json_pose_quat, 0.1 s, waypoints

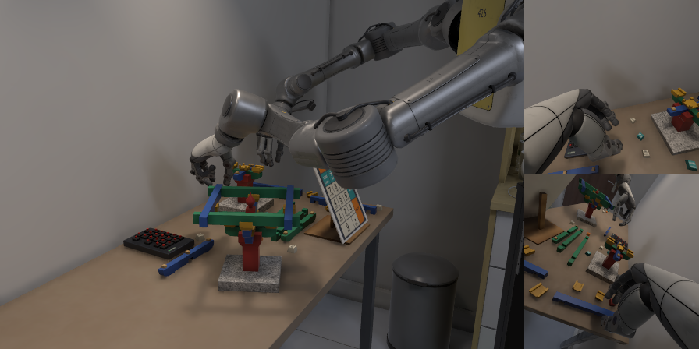R 542 -433 877, -1 0 -100, 61 79 -1, 30, tips 15 28 134, 26 74 135, 7 74 135, -11 43 71. L 674 -70 926, -14 -35 -92, -96 29 4, 25, tips 15 -30 134, 26 -71 136, 7 -72 136, -11 -43 71. Base. Camera 540 1076 1288, 2 -96 -29, -100 -2 0
{"right": {"position": [0.542, -0.433, 0.877], "rotation": [0.005, -0.325, -0.946, 0.002], "gripper": 0.030, "thumb": [0.015, 0.028, 0.134], "index": [0.026, 0.074, 0.135], "middle": [0.007, 0.074, 0.135], "ring": [-0.011, 0.043, 0.071]}, "left": {"position": [0.674, -0.070, 0.926], "rotation": [0.166, 0.586, -0.786, 0.101], "gripper": 0.025, "thumb": [0.015, -0.030, 0.134], "index": [0.026, -0.071, 0.136], "middle": [0.007, -0.072, 0.136], "ring": [-0.011, -0.043, 0.071]}, "base": [0.000, 0.000, 0.000]}

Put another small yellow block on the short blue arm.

{"right": {"position": [0.569, -0.388, 0.839], "rotation": [0.000, -0.303, -0.953, 0.002], "gripper": 0.031, "thumb": [0.015, 0.027, 0.134]}, "left": {"thumb": [0.015, -0.029, 0.134], "middle": [0.007, -0.072, 0.135]}}
